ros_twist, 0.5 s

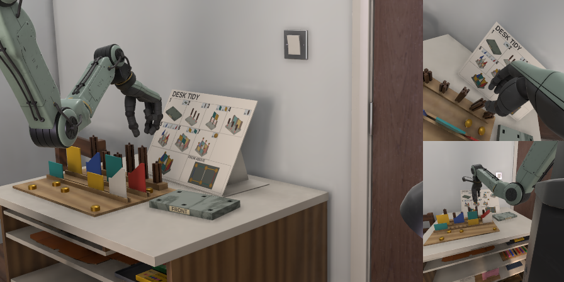R 360 572 180, 0 0 -100, 75 66 0, 30, tips 20 31 149, 31 80 150, 8 81 150, -14 49 80. Base. Camera 451 -1491 581, 6 98 -21, 100 -6 -4

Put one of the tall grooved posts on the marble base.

twist: {linear: {x: -0.006, y: -0.005, z: -0.032}, angular: {x: 0.00, y: -0.01, z: 0.00}}
gripper: {position: 0.031}
thumb: {thumb_x: 0.000, thumb_y: 0.000, thumb_z: 0.000}
index: {index_x: 0.000, index_y: 0.000, index_z: 0.000}
middle: {middle_x: 0.000, middle_y: 0.000, middle_z: 0.000}
ring: {ring_x: 0.000, ring_y: 0.000, ring_z: 0.000}
cmd_vel: {linear: {x: 0.000, y: 0.000}, angular: {z: 0.000}}
